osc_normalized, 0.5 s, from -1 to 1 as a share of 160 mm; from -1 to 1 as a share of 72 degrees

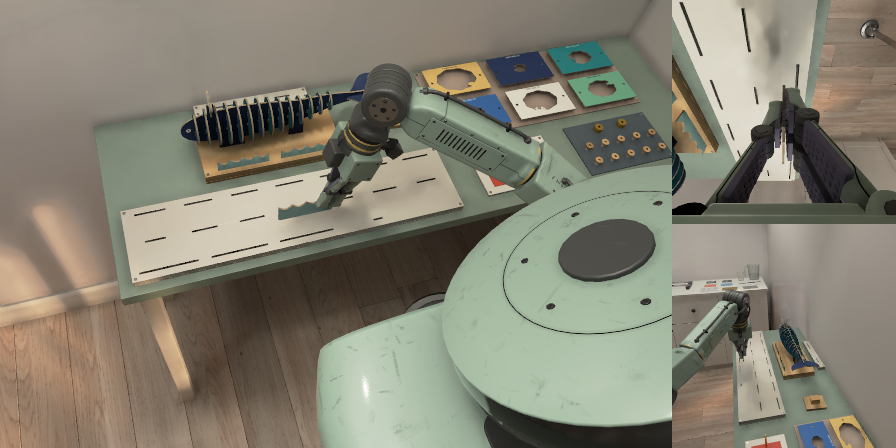R 598 9 86, 0 27 -96, -100 1 0, 2. Base. Camera 48 266 971, 47 -24 -85, -31 -94 9

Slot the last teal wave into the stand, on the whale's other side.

[0.693, 0.025, 0.399, 0.001, 0.011, 0.002, 1.00, 0.000, 0.000, 0.000]
